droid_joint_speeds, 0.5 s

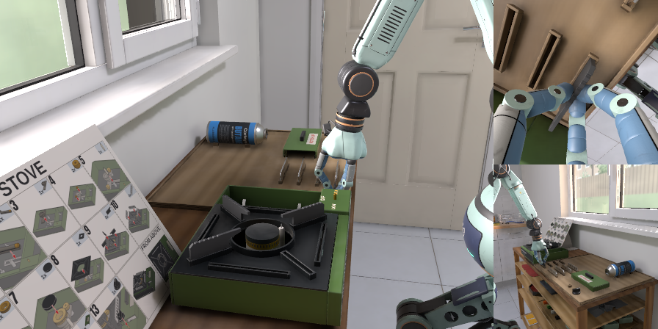R joints -7 8 136 -5 18 -168, 332 45 40, 14 1 -99, -99 0 -14, 0, tips 0 -10 145, 5 5 146, -5 5 147. Torso joints 167. Base. Camera 293 1041 497, 22 -90 -37, -97 -22 -3

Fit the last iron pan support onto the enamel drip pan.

[-0.03, -0.15, -0.04, 0.00, 0.20, 0.13, 0.79, 0.000, 0.000, 0.000, 0.000, 0.000, 0.000, 0.000, 0.000, 0.000, 0.000, 0.000, 0.000, 0.000]
